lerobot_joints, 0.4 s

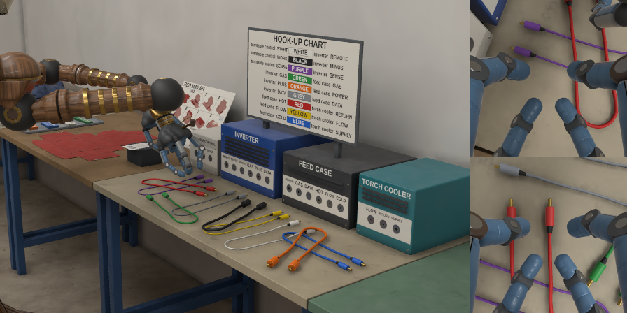R joints 37 97 -101 108 -107 100 94, 694 -240 91, 19 -46 -87, -89 30 -35, 47, tips 0 -42 179, 42 0 179, 0 24 179, -24 0 179. L joints 36 90 -94 100 -85 50 -54, 744 -43 126, 19 -56 -80, -49 -77 42, 48, tips 0 42 179, 42 0 179, 0 -25 179, -25 0 179. Torso joints 204. Base. Camera -637 -2341 821, 57 78 -26, 81 -59 1
{"right_j1.pos": 36.9, "right_j2.pos": 97.0, "right_j3.pos": -101.2, "right_j4.pos": 108.1, "right_j5.pos": -106.6, "right_j6.pos": 99.8, "right_j7.pos": 93.8, "right_grip.pos": 24, "right_thumb_x.pos": 0.0, "right_thumb_y.pos": -42.2, "right_thumb_z.pos": 179.1, "right_index_x.pos": 42.1, "right_index_y.pos": 0.0, "right_index_z.pos": 178.6, "right_middle_x.pos": 0.0, "right_middle_y.pos": 24.5, "right_middle_z.pos": 179.2, "right_ring_x.pos": -24.5, "right_ring_y.pos": 0.0, "right_ring_z.pos": 179.2, "left_j1.pos": 35.8, "left_j2.pos": 90.4, "left_j3.pos": -93.6, "left_j4.pos": 100.1, "left_j5.pos": -85.4, "left_j6.pos": 50.1, "left_j7.pos": -54.1, "left_grip.pos": 24, "left_thumb_x.pos": 0.0, "left_thumb_y.pos": 42.4, "left_thumb_z.pos": 179.3, "left_index_x.pos": 42.5, "left_index_y.pos": 0.0, "left_index_z.pos": 178.6, "left_middle_x.pos": 0.0, "left_middle_y.pos": -24.9, "left_middle_z.pos": 178.9, "left_ring_x.pos": -25.1, "left_ring_y.pos": 0.0, "left_ring_z.pos": 178.9, "t1.pos": 204.2, "forward.pos": 0.0, "left.pos": 0.0, "turn_left.pos": 0.0}

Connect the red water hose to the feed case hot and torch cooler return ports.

{"right_j1.pos": 39.6, "right_j2.pos": 95.6, "right_j3.pos": -104.7, "right_j4.pos": 108.1, "right_j5.pos": -111.7, "right_j6.pos": 95.5, "right_j7.pos": 89.8, "right_grip.pos": 24, "right_thumb_x.pos": 0.0, "right_thumb_y.pos": -42.2, "right_thumb_z.pos": 179.1, "right_index_x.pos": 41.9, "right_index_y.pos": 0.0, "right_index_z.pos": 178.5, "right_middle_x.pos": 0.0, "right_middle_y.pos": 24.4, "right_middle_z.pos": 179.3, "right_ring_x.pos": -24.4, "right_ring_y.pos": 0.0, "right_ring_z.pos": 179.3, "left_j1.pos": 35.8, "left_j2.pos": 90.4, "left_j3.pos": -93.6, "left_j4.pos": 100.1, "left_j5.pos": -85.4, "left_j6.pos": 50.1, "left_j7.pos": -54.1, "left_grip.pos": 24, "left_thumb_x.pos": 0.0, "left_thumb_y.pos": 42.7, "left_thumb_z.pos": 179.5, "left_index_x.pos": 43.1, "left_index_y.pos": 0.0, "left_index_z.pos": 179.2, "left_middle_x.pos": 0.0, "left_middle_y.pos": -24.5, "left_middle_z.pos": 178.8, "left_ring_x.pos": -24.9, "left_ring_y.pos": 0.0, "left_ring_z.pos": 178.8, "t1.pos": 204.2, "forward.pos": 0.0, "left.pos": 0.0, "turn_left.pos": 0.0}
